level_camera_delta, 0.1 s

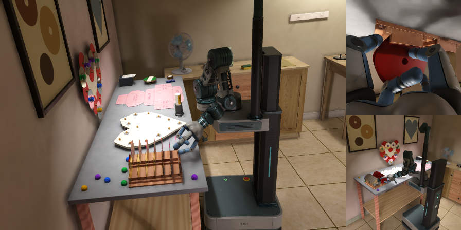R -46 729 1233, -78 50 -36, 3 -56 -83, 119, tips 0 -68 158, 29 0 158, 0 70 159, 23 0 98. Base. Camera 793, -4 41 91, 100 9 0

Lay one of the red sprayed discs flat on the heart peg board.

R500500500500500500496t500501500i500500501m500497500r500500500 B500500500
